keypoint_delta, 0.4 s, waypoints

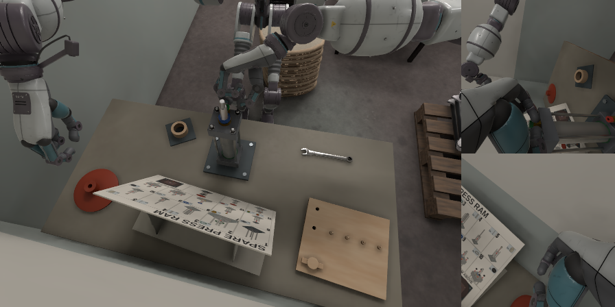R -401 486 268, -1 100 0, -9 0 -100, 4, tips 24 41 134, 27 76 136, 9 55 92. L -25 540 405, -23 71 -67, 97 11 -21, 0, tips 24 -43 131, 28 -73 134, 8 -54 89. Base. Camera 789, -5 90 44, 100 6 0

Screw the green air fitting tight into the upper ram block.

R499499501499500494500500503t500499500i500500500m500500500 L471490507538502497514500492t500507502i498492501m500500503 B500500500
